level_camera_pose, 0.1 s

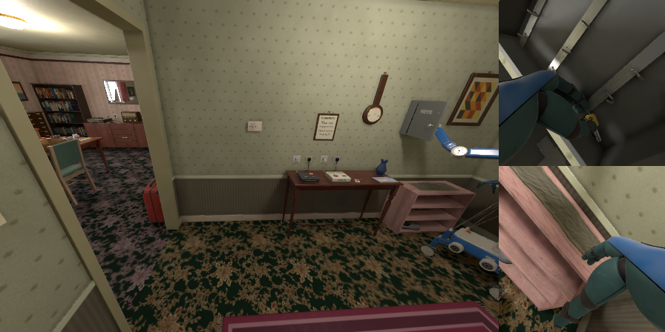R 2546 865 1525, 4 100 1, -23 0 97, 96, tips 15 -12 123, 21 106 124, 4 106 125. L 1819 278 1898, -24 62 75, 19 79 -59, 24, tips 15 -27 125, 21 -66 126, 4 -67 125. Base. Camera 838, 1 40 92, 100 -3 0
R999716631504600501477500597096t500500500i500500500m500500500 L955570725476562575519579441024t500500500i500500500m500500500 B500500500

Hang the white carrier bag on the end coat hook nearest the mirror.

L955568723476562575519579441025i500499500
